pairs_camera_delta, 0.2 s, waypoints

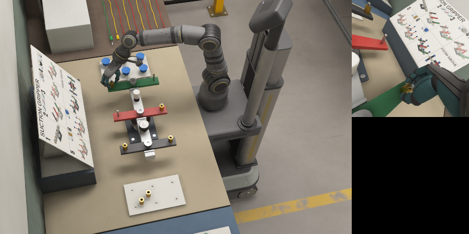R -267 -142 1964, -5 58 82, -80 46 -38, 24, tips 12 21 105, 20 58 105, 5 57 105. Base. Camera 2491, 5 -57 -82

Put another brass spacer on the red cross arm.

position x=+1 y=-12 z=-17 grip=+1 thumb thumb_x=+0 thumb_y=+0 thumb_z=+0 index index_x=+0 index_y=+1 index_z=+0 middle middle_x=+0 middle_y=+0 middle_z=+0 | base forward=+0 left=+0 turn_left=+0.0
